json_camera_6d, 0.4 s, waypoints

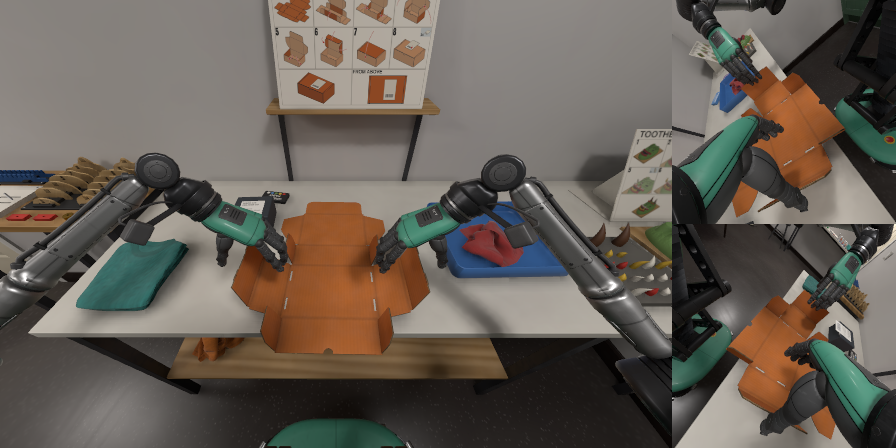R 154 83 453, 9 73 68, -100 6 7, 96, tips 15 -12 123, 21 106 124, 4 106 125, -12 106 122, -28 101 104. L -172 80 456, -8 73 68, -100 -6 -5, 96, tips 15 12 123, 21 -105 124, 4 -106 126, -13 -107 121, -28 -103 103. Base. Head 0 38. Camera 535, 0 -73 -69
{"right": {"position": [0.154, 0.083, 0.453], "rotation": [-0.008, 0.684, -0.729, -0.996, 0.060, 0.067], "gripper": 0.096, "thumb": [0.015, -0.012, 0.123], "index": [0.021, 0.106, 0.124], "middle": [0.004, 0.106, 0.125], "ring": [-0.012, 0.106, 0.122], "little": [-0.028, 0.101, 0.104]}, "left": {"position": [-0.172, 0.080, 0.456], "rotation": [-0.004, 0.684, -0.730, -0.996, -0.063, -0.054], "gripper": 0.096, "thumb": [0.015, 0.012, 0.123], "index": [0.021, -0.105, 0.124], "middle": [0.004, -0.106, 0.126], "ring": [-0.013, -0.107, 0.121], "little": [-0.028, -0.103, 0.103]}, "base": [0.000, 0.000, 0.000], "head": [0.000, 0.667]}

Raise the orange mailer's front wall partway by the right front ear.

{"right": {"position": [0.117, 0.135, 0.433], "rotation": [-0.007, 0.780, -0.625, -0.995, 0.059, 0.085], "gripper": 0.060, "thumb": [0.015, 0.012, 0.124], "index": [0.021, 0.082, 0.125], "middle": [0.004, 0.085, 0.125], "ring": [-0.012, 0.084, 0.122], "little": [-0.027, 0.087, 0.109]}, "left": {"position": [-0.088, 0.071, 0.484], "rotation": [-0.005, 0.690, -0.724, -1.000, -0.019, -0.012], "gripper": 0.096, "thumb": [0.015, 0.010, 0.124], "index": [0.021, -0.104, 0.125], "middle": [0.004, -0.104, 0.126], "ring": [-0.013, -0.104, 0.121], "little": [-0.029, -0.103, 0.103]}, "base": [0.000, 0.000, 0.000], "head": [0.001, 0.665]}
